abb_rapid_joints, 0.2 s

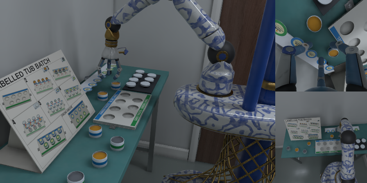R joints -1 38 -14 93 16 48 -128, 568 -72 93, 5 5 -100, -29 96 3, 54, tips 0 -35 147, 30 18 146, -30 18 146. Torso joints 500. Base. Camera 216 1181 578, 15 -91 -40, -98 -18 6
MoveAbsJ [-0.5,37.9,-14.1,93.4,15.9,48.0,-127.9], vmax, fine, tool0;
g_MoveTo 54.3;
Set_thumb [0.0,-35.1,146.7];
Set_index [30.4,17.6,146.4];
Set_middle [-30.4,17.6,146.4];
Set_torso [500.1];
Set_base [0.0,0.0,0.0];

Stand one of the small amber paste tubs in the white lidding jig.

g_MoveTo 54.5;
Set_thumb [0.0,-35.4,146.7];
Set_index [30.7,17.8,146.4];
Set_middle [-30.7,17.8,146.5];
